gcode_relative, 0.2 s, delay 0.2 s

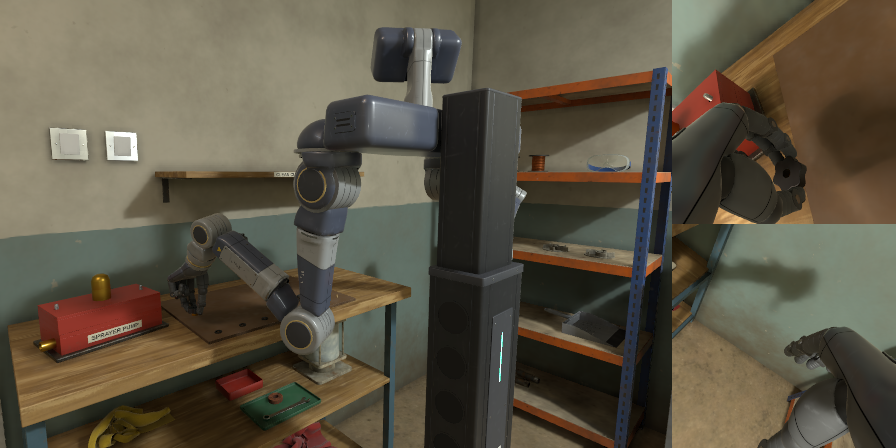R 231 -663 114, 0 0 -100, 100 0 0, 96, tips 15 -12 123, 21 106 124, 4 106 125, -13 107 122, -28 104 102. L 453 330 62, 0 0 -100, -99 -14 0, 26, tips 15 -25 124, 24 -66 125, 7 -66 125, -10 -40 61, -21 -40 54. Base. Camera -487 698 398, 74 -66 -13, -67 -74 0

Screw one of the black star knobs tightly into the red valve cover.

T2 G91 G1 X5.0 Y25.4 Z9.3 A0.0 B-0.2 C8.3 S11.4
T2 M100 (ring) 0.1 -1.0 -1.7
